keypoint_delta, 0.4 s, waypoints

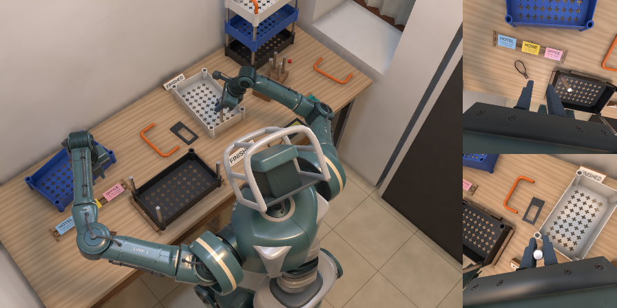R -37 1422 1140, -49 87 7, 13 -1 99, 13. L -424 1360 792, 0 100 0, 73 0 68, 27. Base. Camera 2317, 1 84 55, 100 -1 0

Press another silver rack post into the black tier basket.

R393500403509500473492500446 L500500500 B500500500
